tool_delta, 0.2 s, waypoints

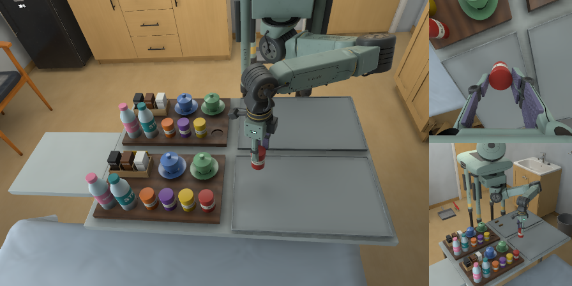R 64 664 535, 1 100 -1, 43 0 90, 43. Base. Camera 804, -8 76 65, 100 10 0

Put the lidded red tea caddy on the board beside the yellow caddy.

R548526501500501509484 B500500500
